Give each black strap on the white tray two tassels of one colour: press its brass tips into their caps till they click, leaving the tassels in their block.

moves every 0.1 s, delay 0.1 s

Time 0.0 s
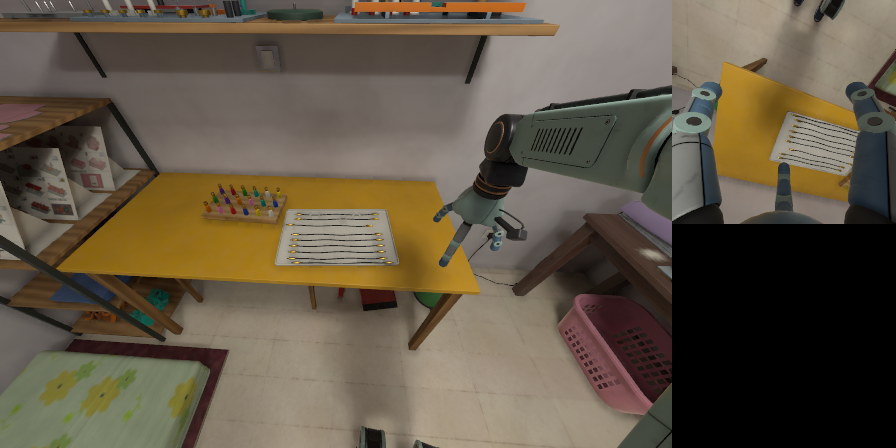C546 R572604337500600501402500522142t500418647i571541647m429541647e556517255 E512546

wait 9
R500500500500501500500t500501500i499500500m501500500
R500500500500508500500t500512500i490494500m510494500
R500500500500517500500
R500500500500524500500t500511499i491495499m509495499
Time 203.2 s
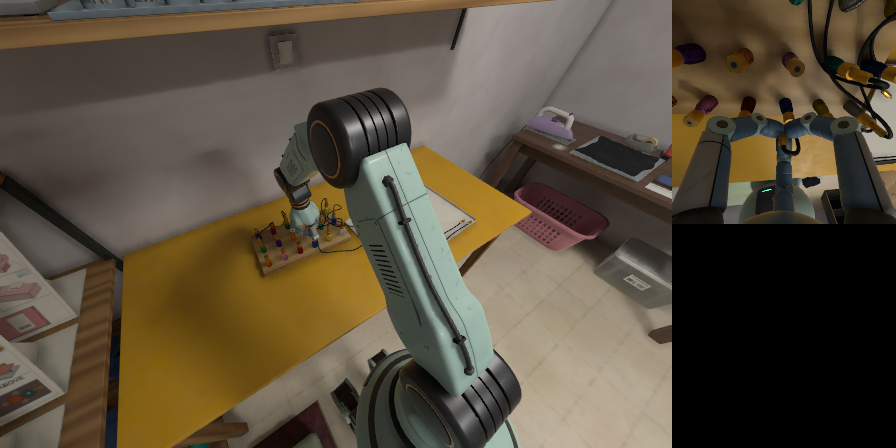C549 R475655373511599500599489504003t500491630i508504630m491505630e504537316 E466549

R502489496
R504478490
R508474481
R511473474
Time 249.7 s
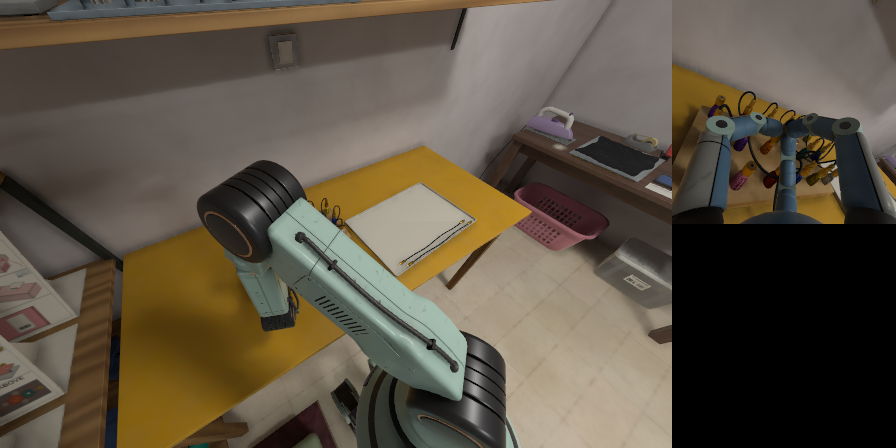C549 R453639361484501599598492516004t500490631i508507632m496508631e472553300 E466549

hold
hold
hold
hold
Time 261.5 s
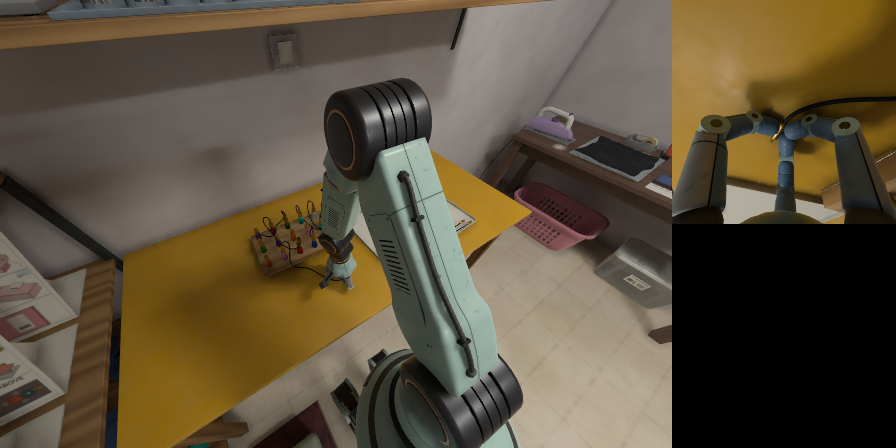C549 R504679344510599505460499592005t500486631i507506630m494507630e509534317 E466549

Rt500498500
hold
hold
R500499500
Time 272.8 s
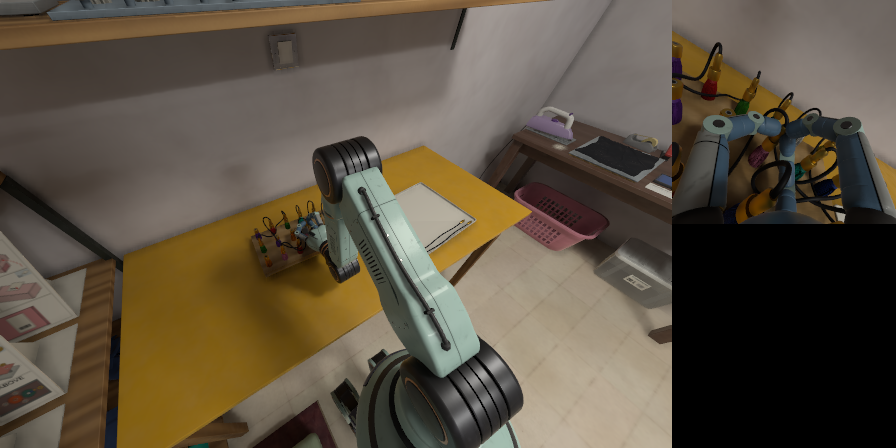C549 R470653389447508584584495554008t500486631i509507630m493508631e502561335 E466549

Rt500496501i505503501m494501501
Rt500499500
Rt500501499m501499500
R501493498t500501500i499499500
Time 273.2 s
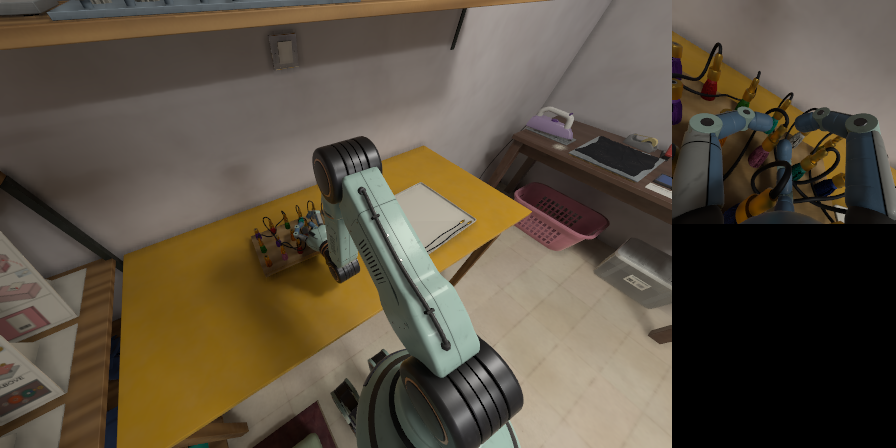C549 R470653389447508584584495554028t500478633i519511632m481511632e502561335 E466549

R503482496t500501500
R504469494
R505460492
R512456490495503500500
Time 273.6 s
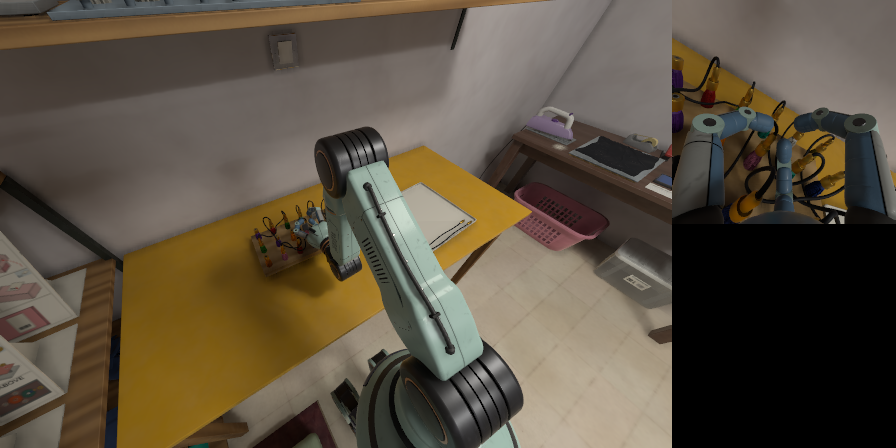C549 R472643387447508584584495554026t500479632i518510632m482511632e506549329 E466549

R522456488488507499500
R530465492482510499500
R533478500478514500500
R536487502476517502500
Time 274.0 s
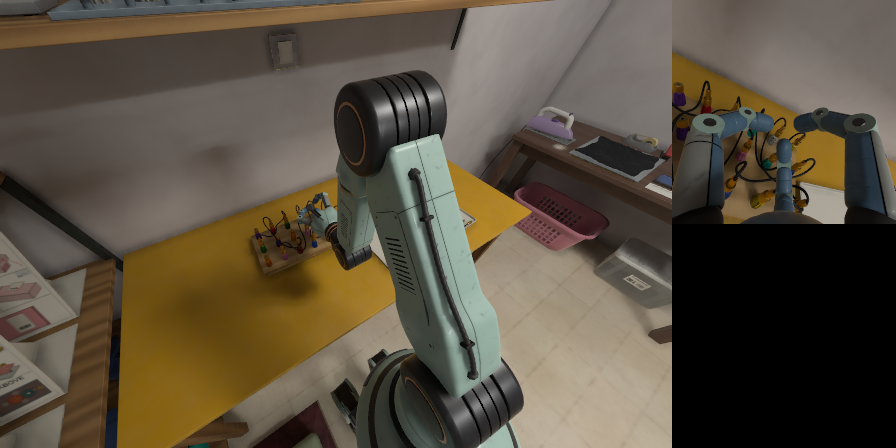C549 R480628383455522586589502546026t500479632i518510632m482511632e514529313 E466549

R538491497474518504500
R543494489473520505500
R547496482473522506500
R548497477474522506500
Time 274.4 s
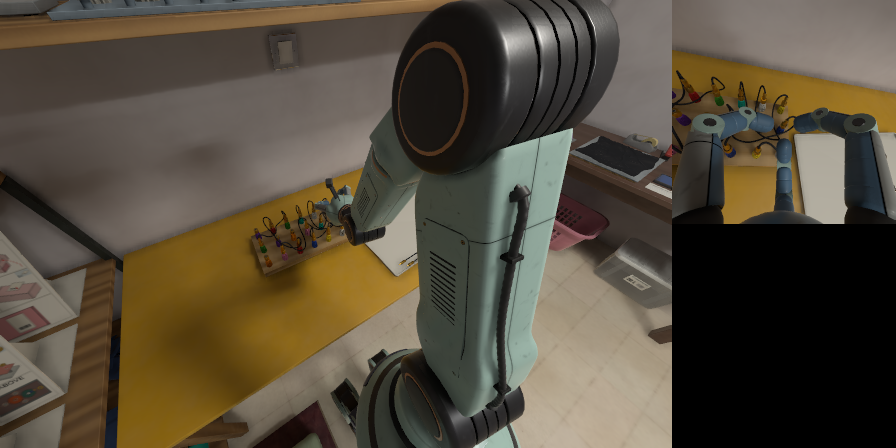C549 R501625380477556580597523512026t500479632i518510632m482511632e528513287 E466549

R548498474475523506500
R550502475476524507500
R554506480477526507500
R557513485478526506500
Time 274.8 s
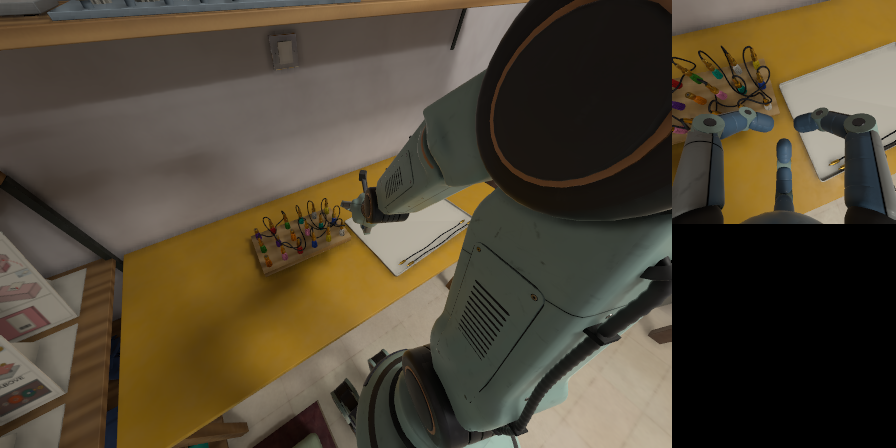C549 R519625369492578563592530475026t500479632i518510632m482511632e532509276 E466549

R558522487478525506500
R554532488479523504500
R548541490479520503500
R538549492481516503500
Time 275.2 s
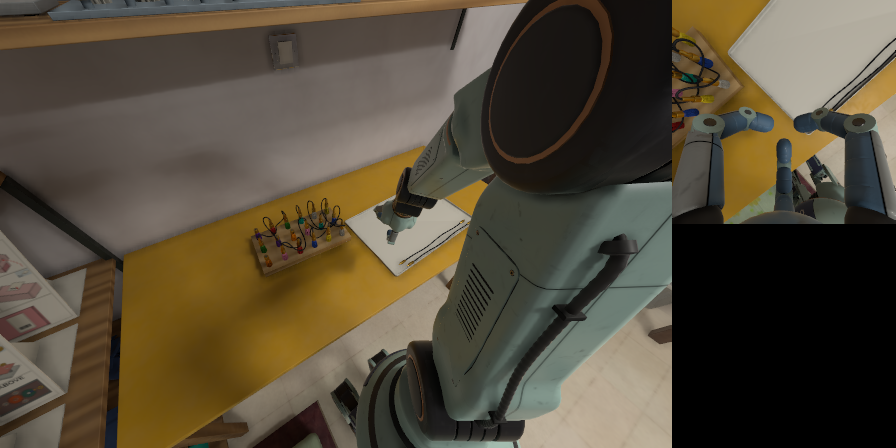C549 R542634362502593536572524435026t500479632i518510632m482511632e534511282 E466549

R529556494482512502500
R520556496484507502500
R512553498487504502500
R506544499492502501500
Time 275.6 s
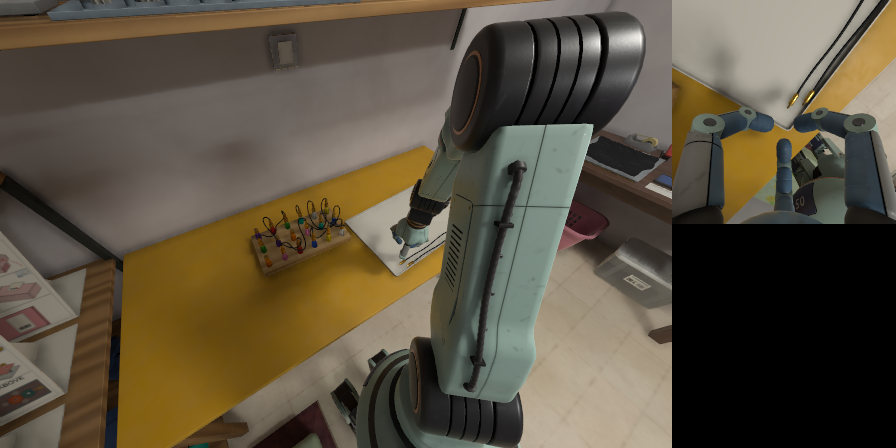C549 R556660358500600506557505418026t500479632i518510632m482511632e542525314 E466549

R503533499496501499500
R501519499
R500508500500500500500
hold
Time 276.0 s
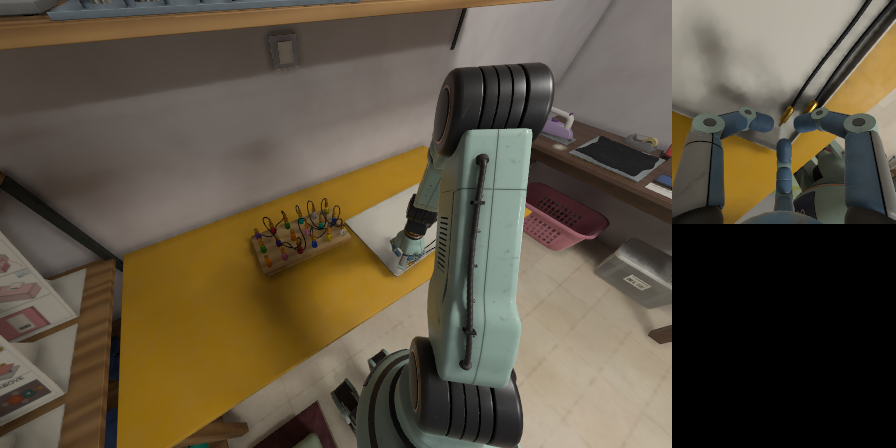C549 R557672357501600500556499417026t500479632i518510632m482511632e544531321 E466549

hold
R501500500t500501500m501499500
R505502500i498499499m502499499
R509503500t500506497i492496495m508495495
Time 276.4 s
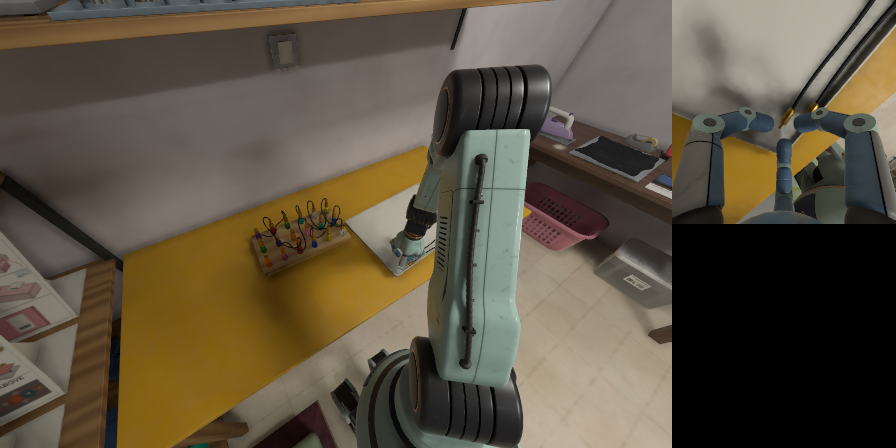C549 R558673358500600500556500417025t500479632i518510632m482510632e544532322 E466549

R507502500t500502499i497499499m503498499
Rt500507496i491495495m509495495
Rt500500501i500500501m500500501
R500500500t500506497i493496496m507496496
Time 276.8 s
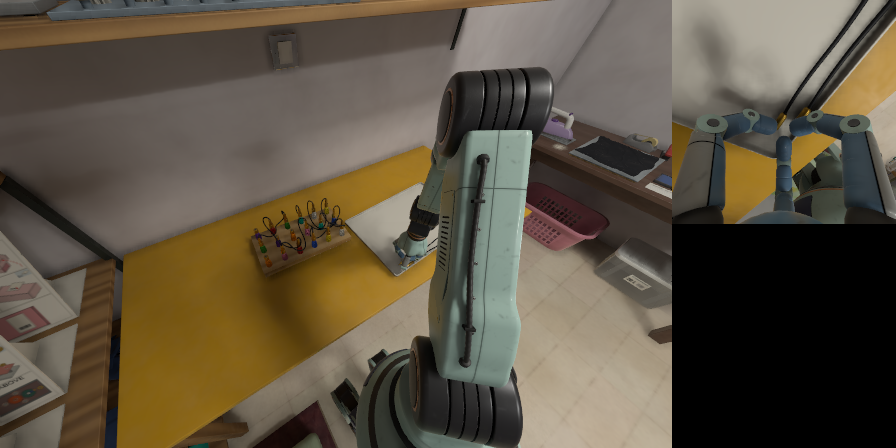C549 R560673358500600500556500417011t500485630i511507629m489506629e545532323 E466549

Rt500499502i501501503m499501503
R500501501t500498503i504502504m496502504
R499503501500501501500t500497503
R499504501m496502502
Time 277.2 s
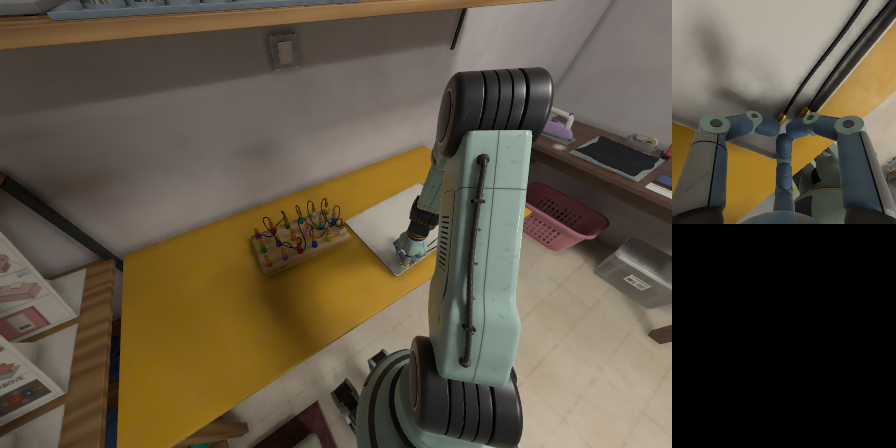C549 R560673358500600500556500417010t500485631i510506630m490506630e545533323 E466549

R500505500500500500500
R500506500
R500506500
R500506500
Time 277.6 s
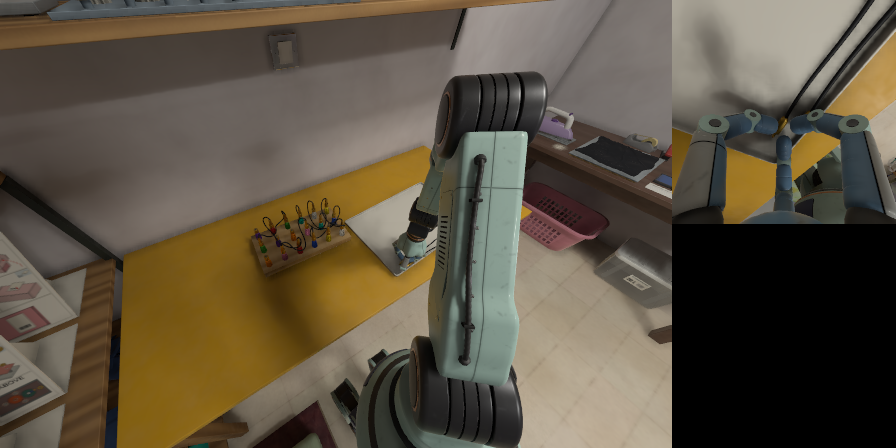C549 R560676358500600500556500417016t500484632i514508632m486508633e546535325 E466549

R500505500
R500500500
hold
Ri501501501
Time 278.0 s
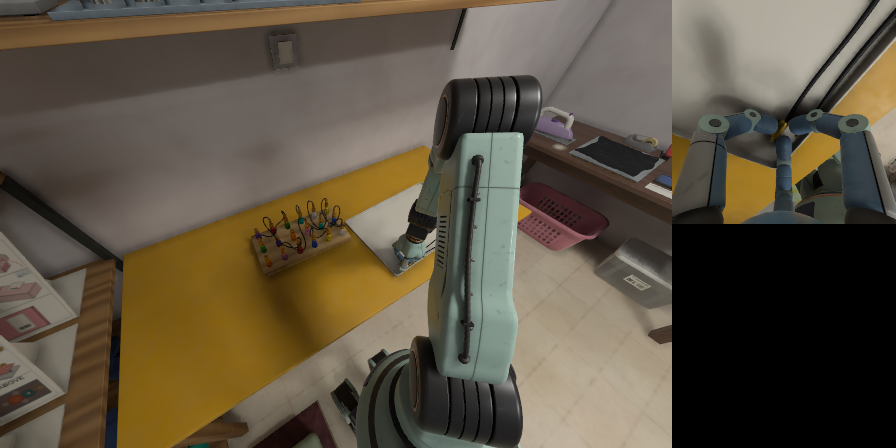C549 R560677358500600500556500417016t500484632i514508632m486508633e546535325 E466549

hold
hold
hold
R498499502
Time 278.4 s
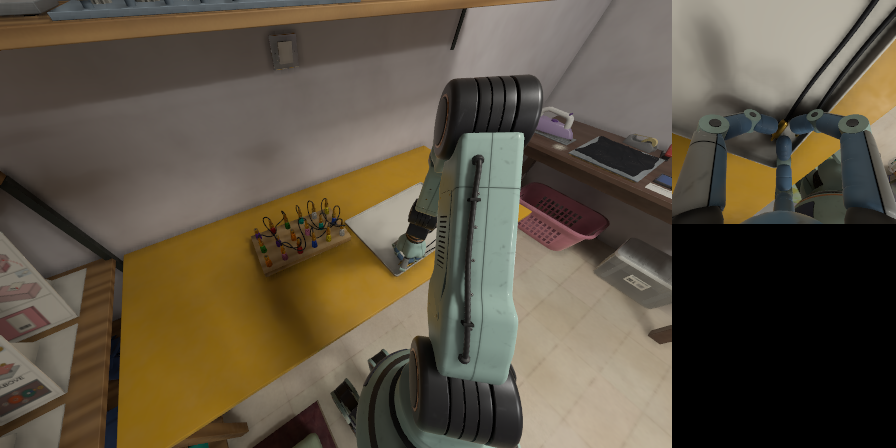C549 R560677358500600500556500417016t500484632i514508632m486508633e546535325 E466549

R495499505i501501501
R495499507
R496500507499500501500
R497501504496500505500
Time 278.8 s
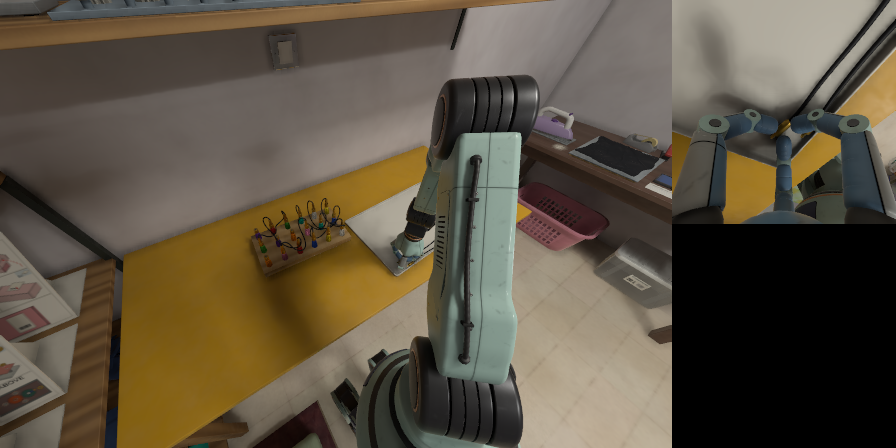C549 R558676360500600500556500417017t500484632i515508633m486508633e545535326 E466549

R499502501494500509500
R500501501496500507500i499500499
hold
hold
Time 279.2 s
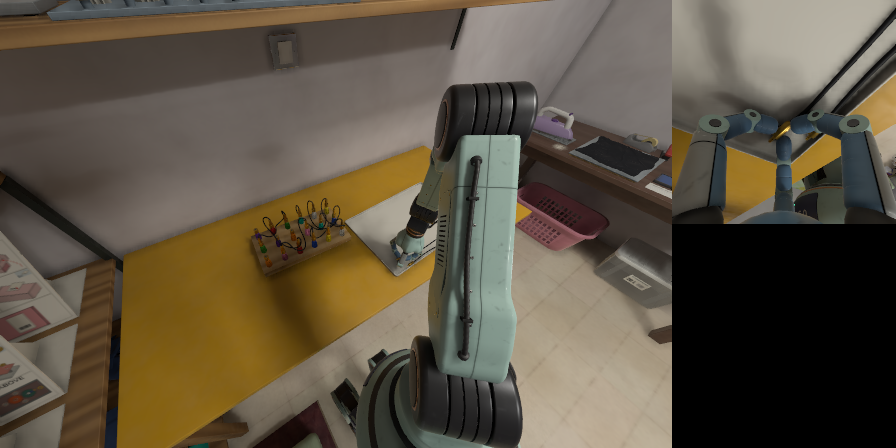C549 R557677361491599494556500417017t500484632i514509632m486508633e547537327 E466549

hold
R502502499497505498500i501500501
R504504499494509496500
R503503500495506497500
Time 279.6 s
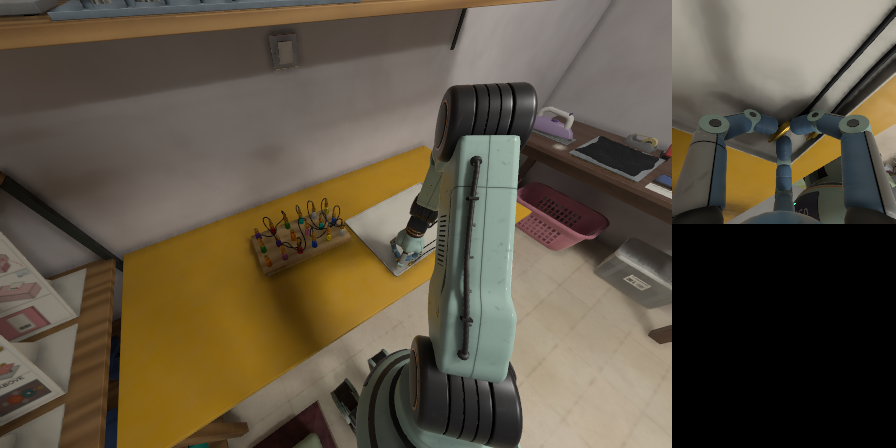C549 R558677361492599491551497414016t500484632i513507631m486508633e548539329 E466549

hold
Ri503502503
Ri504502504
Rt500501500i503502504m501500500
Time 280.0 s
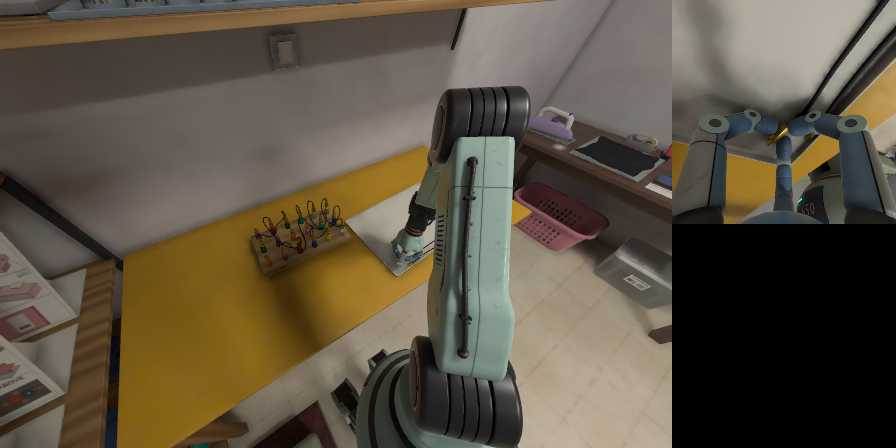C549 R558678361494599488549493413015t500484632i512506630m486508633e547539329 E466549

Rt500505500i499500503m504498500
R500502499i498499502
Rt500505500i498499502m504497500
Rt500499500i497499502m500500499
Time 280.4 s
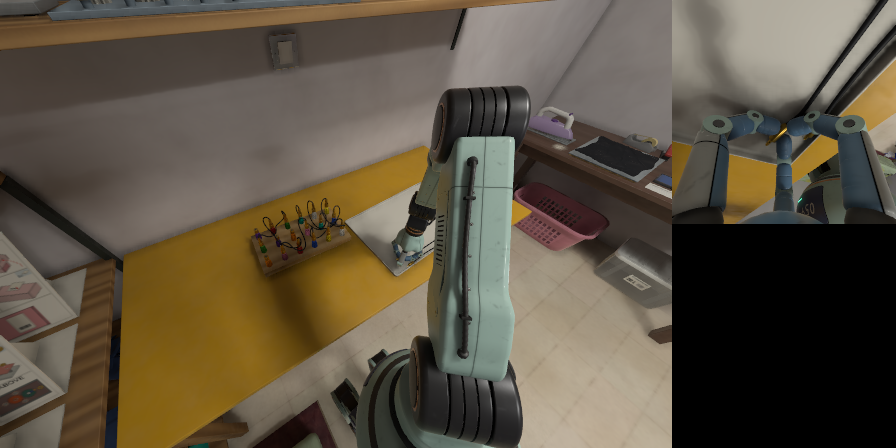C549 R559677361494599489549493413010t500487633i511506631m488507633e547539329 E466549

Rt500503498i497499499m505497497
Rt500508495i492496495m510494493
Rt500506497i497498498m507496496
Ri497497498m506495496
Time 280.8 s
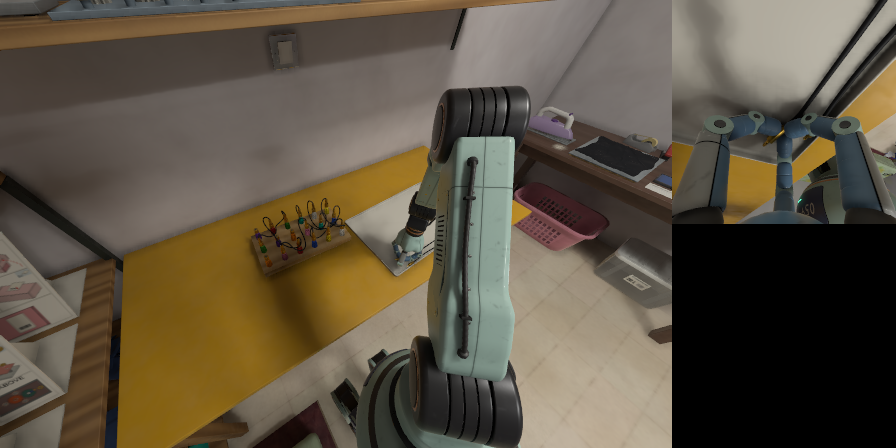C549 R558678360494599488549493413005t500489632i507505630m491507632e547539329 E466549

R500502500t500506497i496497498m506494495
Rt500506496i495496497m507494494
Rt500507496m508494494
Ri494496496m509493493
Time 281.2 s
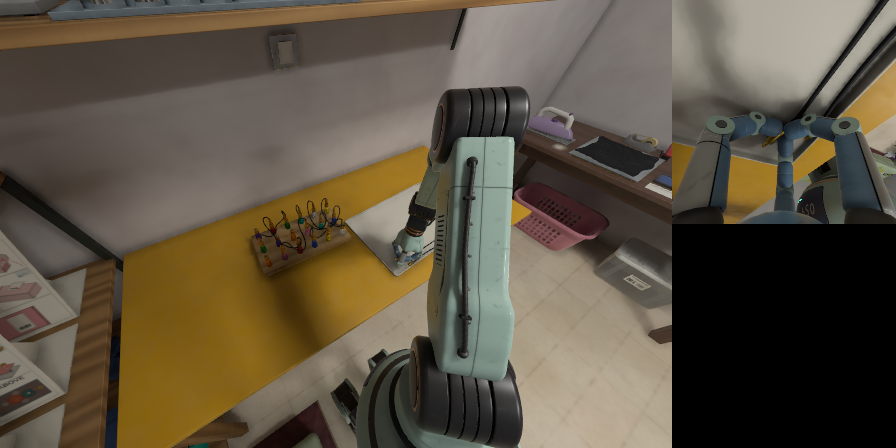C549 R559678360494599488549493413005t500489632i507505630m491507632e547539329 E466549

hold
Rt500508495i493495495m510492492
hold
Rt500509494i492494494m511491490
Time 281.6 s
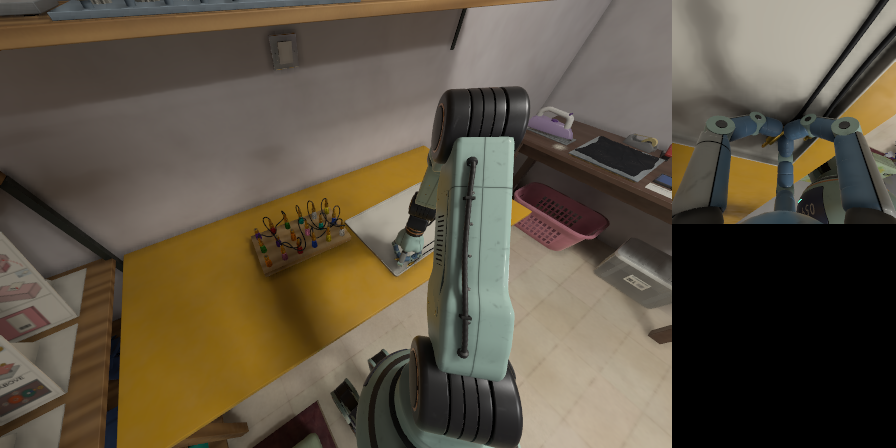C549 R559678360494599489549493413004t500489632i507505629m492507632e547539329 E466549

hold
Rt500510493i491493493m512491489
R500500500t500511493i490493493
Rt500509494i492494494m511491490
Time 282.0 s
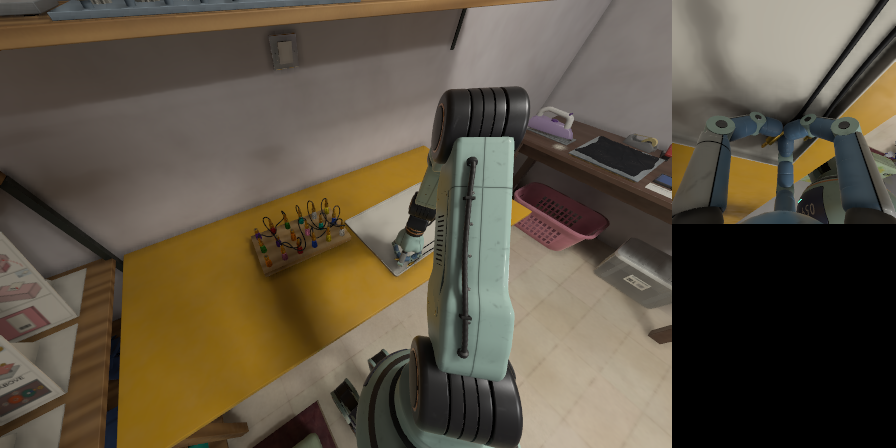C549 R559678360494599488549493413004t500489632i506505629m492507632e548539329 E466549

Rt500503497i499498498m504495495
Rt500496500i506502502m496500499
Rt500494500i508504503m494501500
Rt500494501i509505504m493501501
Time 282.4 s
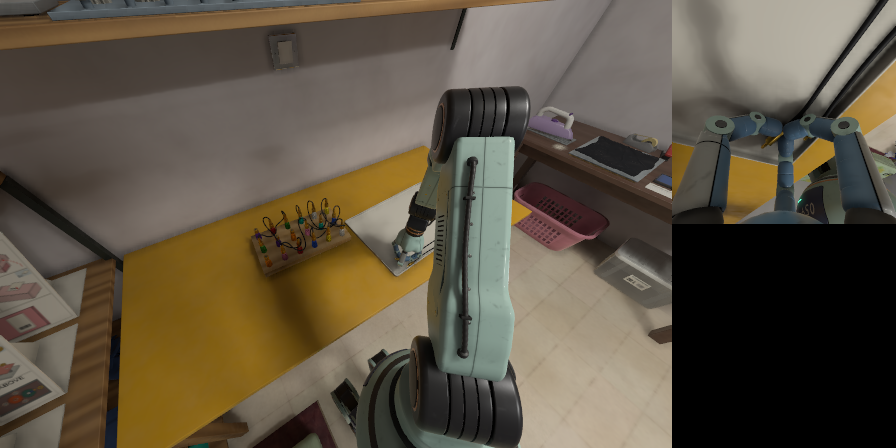C549 R559678360494599488549493413005t500488632i507504629m492507632e548539329 E466549

Ri509504504
Rt500499500i508504504
Ri508504504m500501500
Rt500501500i508503505m501500500
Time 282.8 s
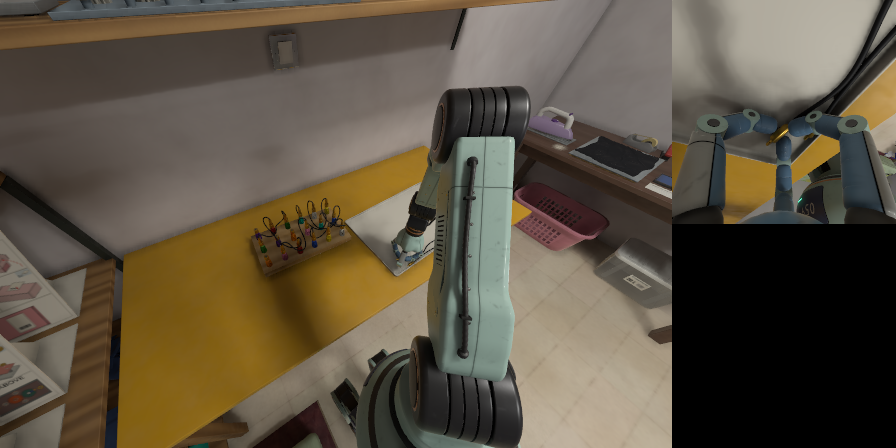C549 R559678360494599488549493413017t500483632i513508630m485508633e548539329 E466549

R500501500i507503505
R499501499500504501500i507503505
R499501499500510501500i507503505
R499501499500513500500i506503505
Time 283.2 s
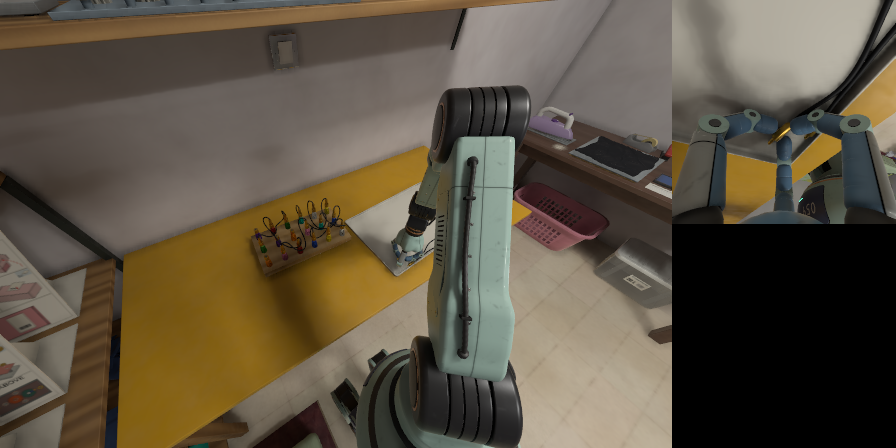C549 R558677360493599489547493412017t500484632i515508631m486508633e548539329 E466549

R498501498500514500500
R497501498500514500500i505504505
R497502498500515501500
R497502497499515501500i502505505
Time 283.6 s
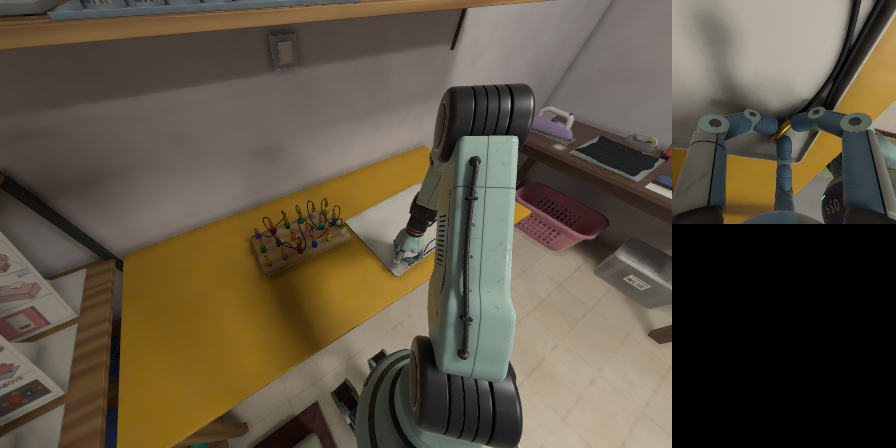C549 R557677360491599491528494404018t500484632i517507633m486508633e548538328 E466549

R497502497499514501500
R497502498500511500500i500505504
Ri500505503
R499503498i500505503
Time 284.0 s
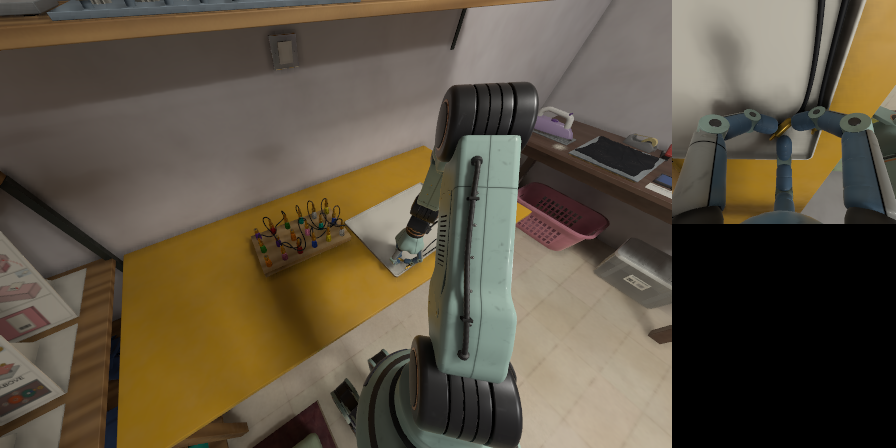C549 R557676360489599493509493401018t500484632i517508634m486508633e548537327 E466549

Ri500504502
Ri500504502
R499502499i500504502
R499495499
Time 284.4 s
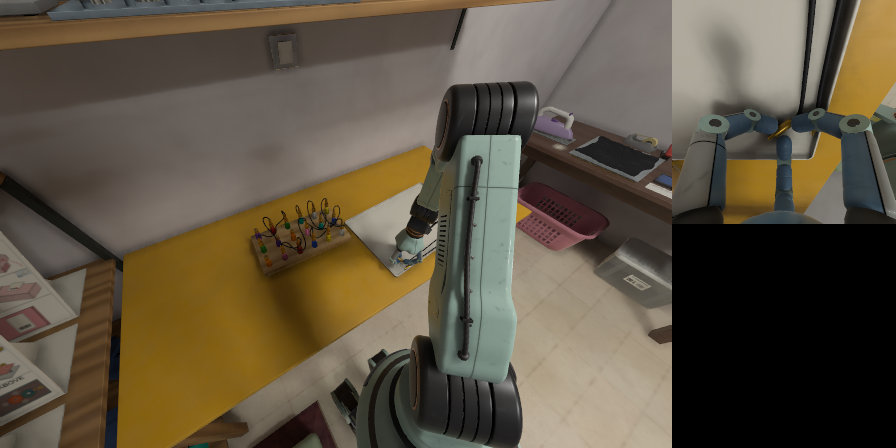C549 R557677360489599493508493401018t500484632i515509634m486508633e548537327 E466549

R499488499i500503502
R499488499i500499499
Ri499497497
Ri499497497
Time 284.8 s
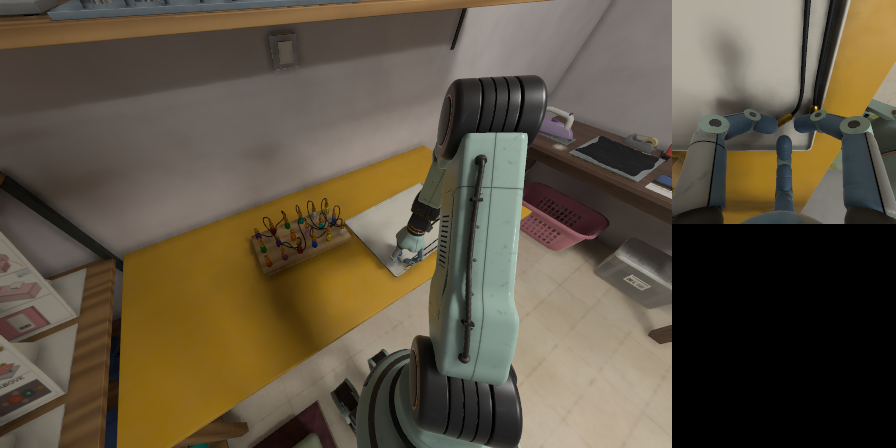C549 R556673359489599493508493400018t500484632i515511635m486508633e547535325 E466549

hold
hold
Ri500499500
hold
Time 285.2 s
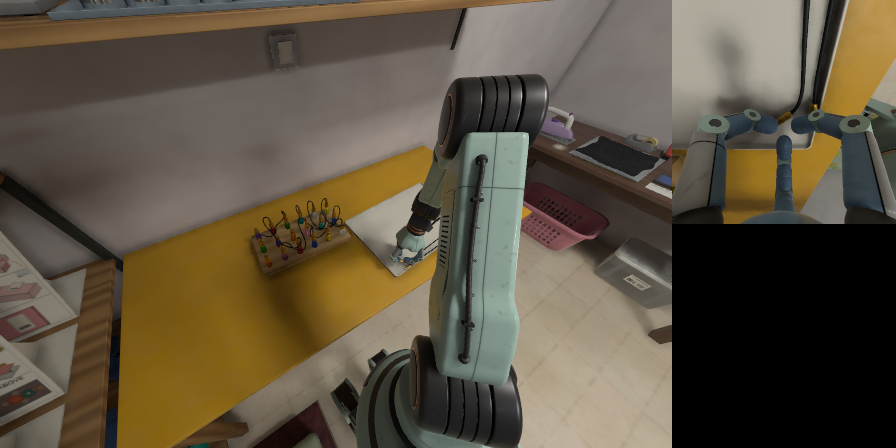C549 R556673359489599493508493401017t500484632i514509633m486508633e547535325 E466549

hold
R501501500501507498500
R501501499503515495500
R500501498504520492500
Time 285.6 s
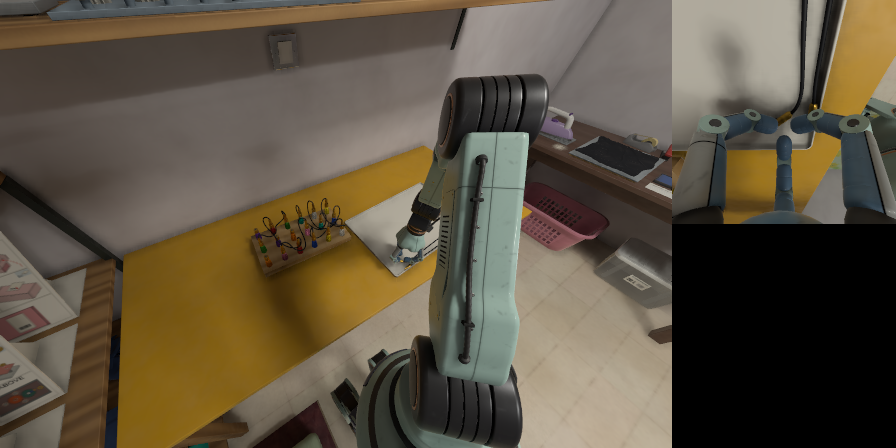C549 R556673359490599493503494400017t500484632i514508633m486508633e547535325 E466549

R500501497504521492500
R500501498503515494500
R500501500501506498500
hold
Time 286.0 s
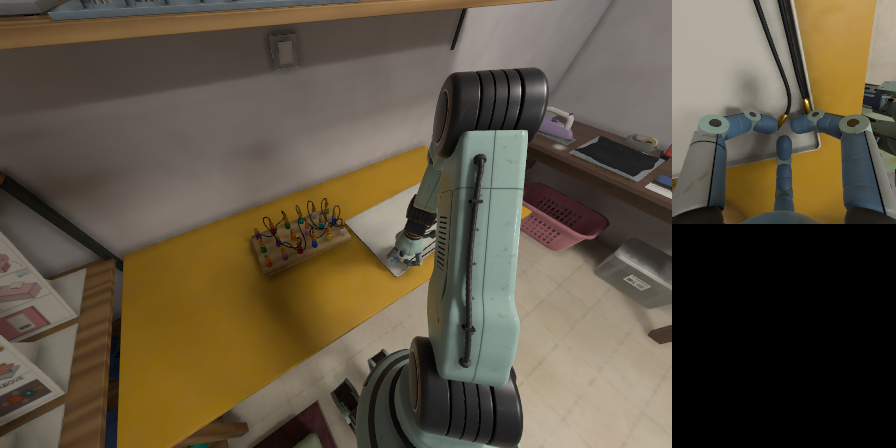C549 R557673359499600500476500403017t500484632i514508633m486508633e544533323 E466549

hold
hold
R500501500500500499500
R500504500
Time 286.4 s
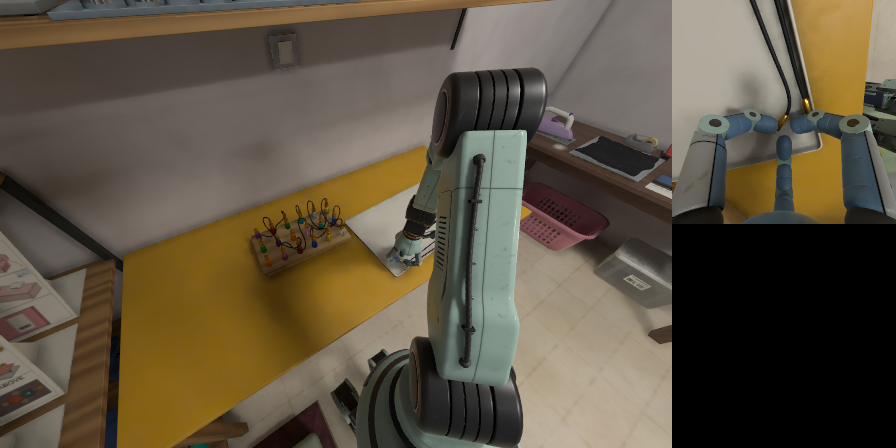C549 R557674359499600500475500403017t500484632i514508633m486508633e544533323 E466549

R499506500499500499500
R499506500
R500506500
R500506500
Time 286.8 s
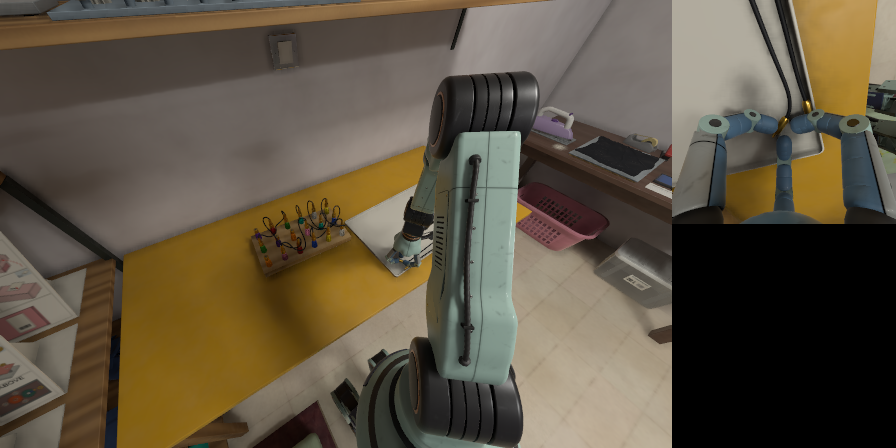C549 R557676359500600499475500403017t500484632i514508633m486508633e544535325 E466549

R500505500
R500500500
hold
hold
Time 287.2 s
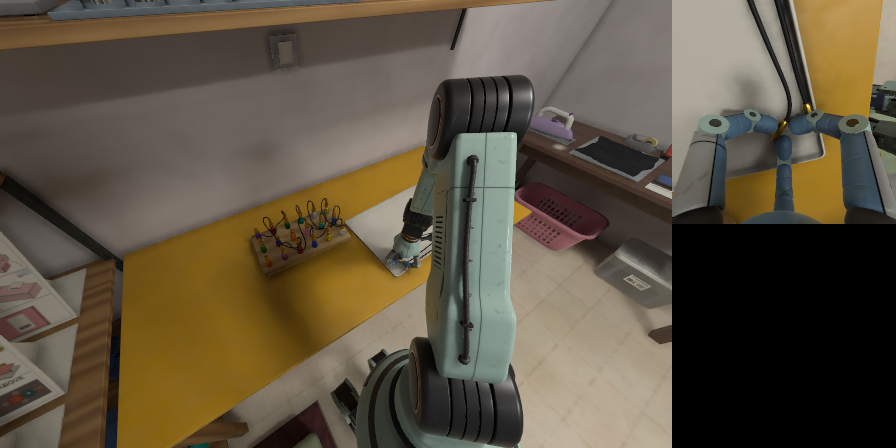C549 R557677359501600499475500403016t500484632i514508632m486508633e544535325 E466549

hold
hold
hold
Rt500502500i499500501m502499500
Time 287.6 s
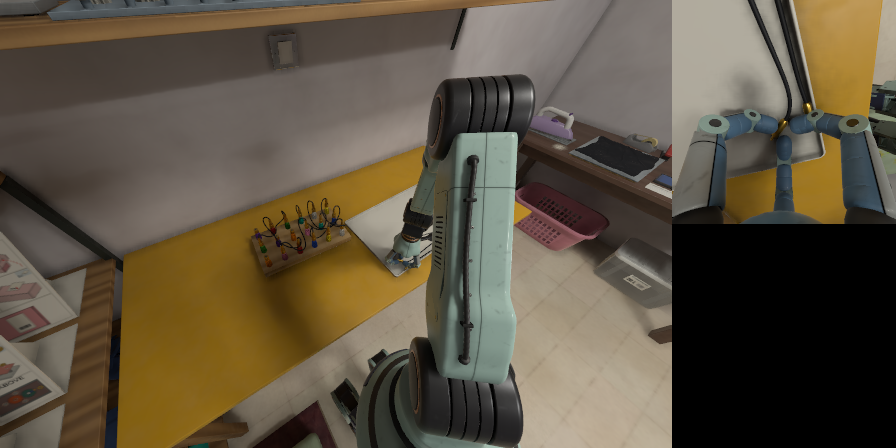C549 R557677359501600499475500403016t500484632i514508632m486508633e544535325 E466549

Rt500505500i496498500m504497500
Rm504497500
Rt500504500i496498500m504497500
Rt500502498i498499498m502498497
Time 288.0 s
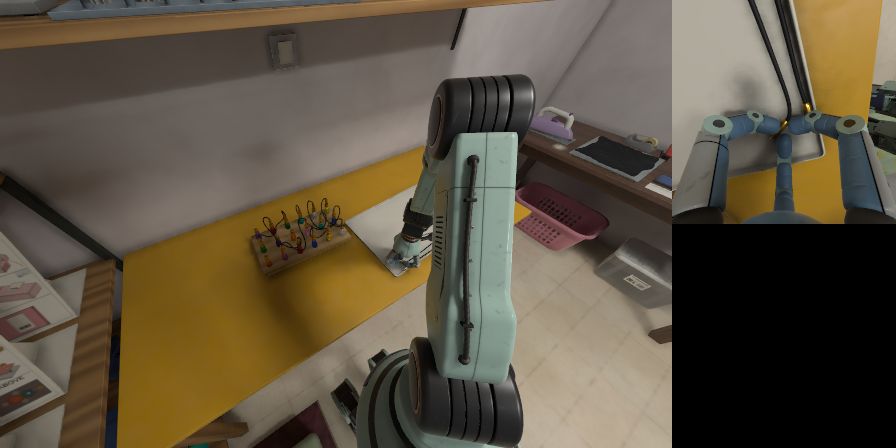C549 R557677359501600500475500403011t500487633i512507633m489507633e544535325 E466549

Rt500505496i494497495m506495494
R500501500t500508493i491494492m509493491
R500501500i491494493
R500501500t500509494m507492495
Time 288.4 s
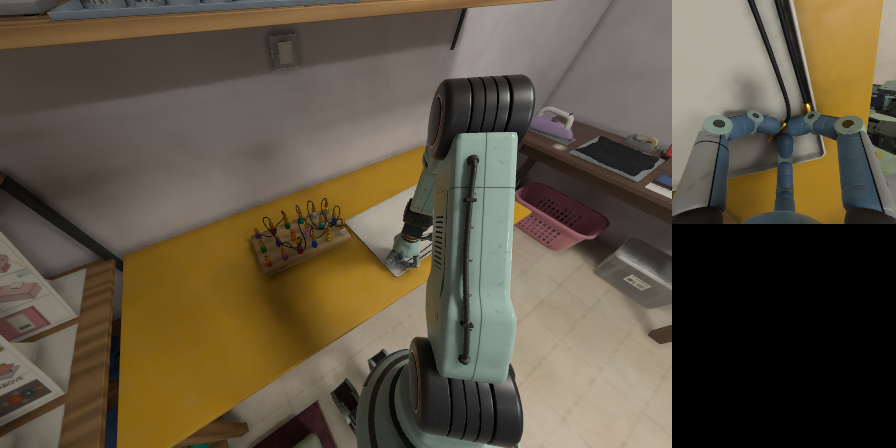C549 R557677359500600500475500403007t500487633i509505631m493507630e544535326 E466549

R500502500t500508495i493497496m505495497
Rt500502500i497500500m502498500
Rt500500501i499501501m499500502
R500501499m500499502
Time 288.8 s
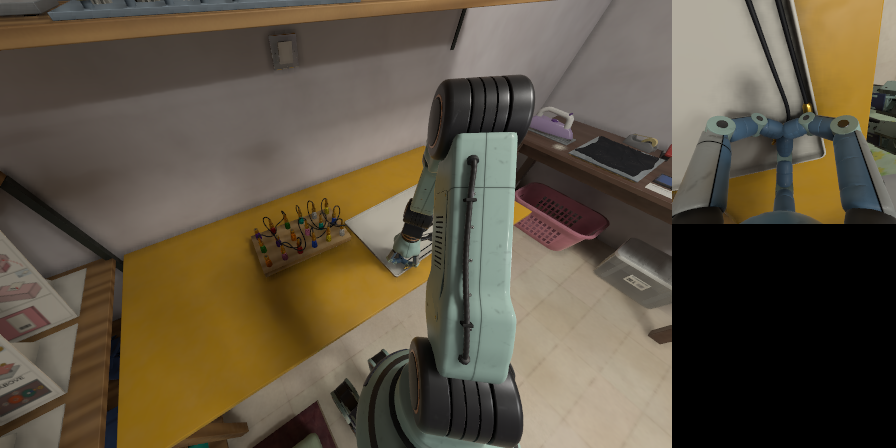C549 R557677359500600500475500403000t500491630i507502629m495504628e544535326 E466549

hold
R500502500t500502500i498501500
hold
hold
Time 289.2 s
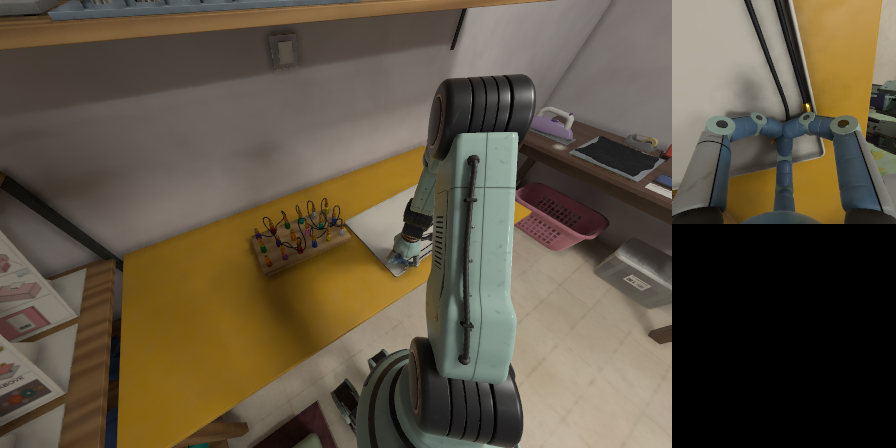C549 R557677359500600500474500403000t500490631i507502629m495504629e544535325 E466549

R501502505500501500500
R502502511i498500500m501499501
R503502513t500502499i497500500m501498500
R503502513500500500500t500503498i496499499m502498499
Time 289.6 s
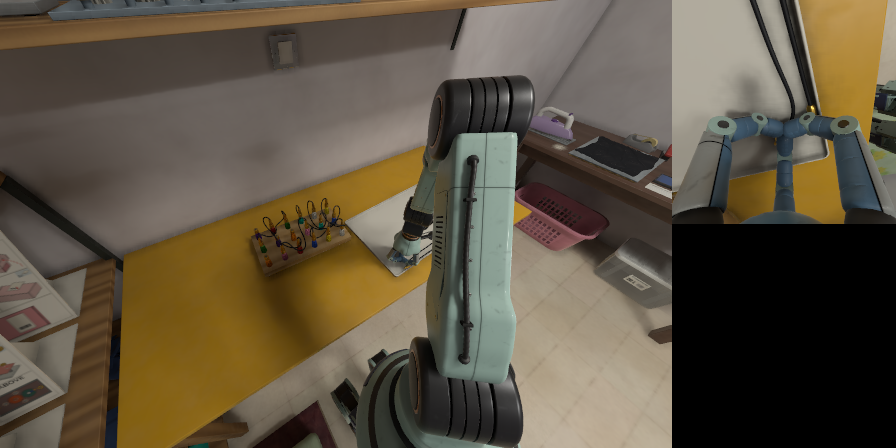C549 R557677361500600500474500404000t500491631i507503630m495504629e544536326 E466549

R503502510i495499498m503497499
R502502505t500504498i494498497m504497498
Rt500505497m505496497
Rt500500501i501502502m498501502
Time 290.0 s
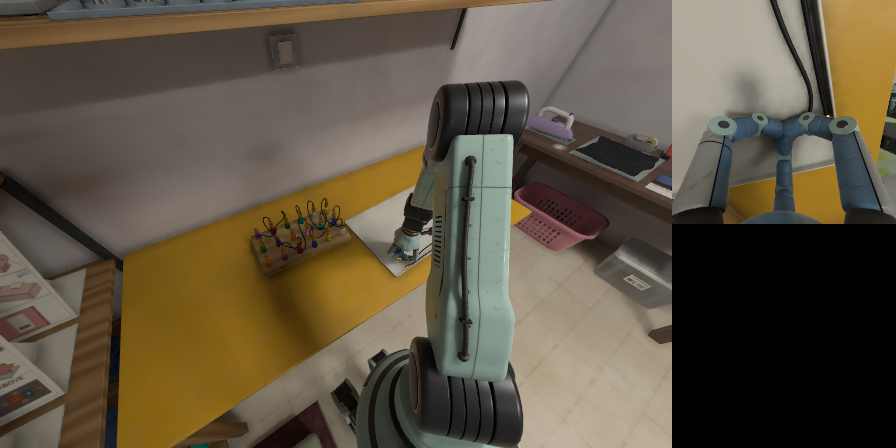C549 R558677365500600500474500404000t500492631i507503631m495504630e545537328 E466549

Rt500497501i504504502m495502502
Rt500492501i507506502m491505502
hold
hold
